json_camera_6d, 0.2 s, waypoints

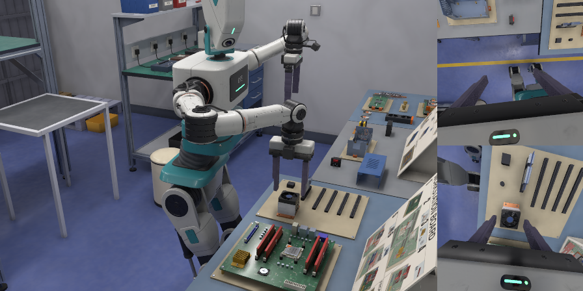R 225 137 1374, 2 92 40, 92 14 -37, 76. L 288 -201 1711, 2 92 40, -36 37 -85, 128. Base. Camera 756, -2 -92 -40
{"right": {"position": [0.225, 0.137, 1.374], "rotation": [0.399, -0.374, 0.837, 0.917, 0.140, -0.375], "gripper": 0.076}, "left": {"position": [0.288, -0.201, 1.711], "rotation": [0.932, 0.130, -0.337, -0.361, 0.374, -0.854], "gripper": 0.128}, "base": [0.000, 0.000, 0.000]}

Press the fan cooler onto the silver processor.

{"right": {"position": [0.225, 0.142, 1.377], "rotation": [0.400, -0.374, 0.837, 0.916, 0.138, -0.376], "gripper": 0.076}, "left": {"position": [0.288, -0.201, 1.711], "rotation": [0.932, 0.130, -0.337, -0.361, 0.374, -0.854], "gripper": 0.128}, "base": [0.000, 0.000, 0.000]}
